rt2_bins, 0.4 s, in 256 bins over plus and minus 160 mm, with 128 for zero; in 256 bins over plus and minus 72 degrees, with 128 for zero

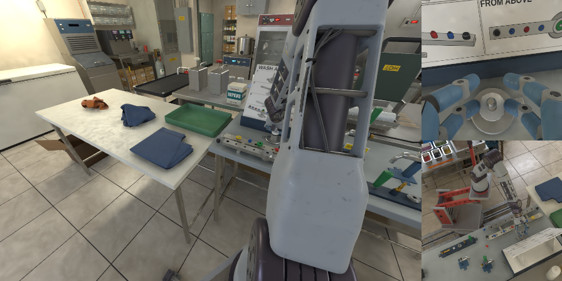R 696 -513 956, 27 -62 -74, -92 -39 0, 28, tips 18 -22 147, 18 22 147, -18 23 147, -18 -23 147. Base. Head -31 37. Camera 289 145 1388, 69 -41 -60, -52 -86 0

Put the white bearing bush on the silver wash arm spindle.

0 128 128 124 128 128 128 198 128 128 128 128 128 128 128 128 128 128 129 128 128 128 128 128 128
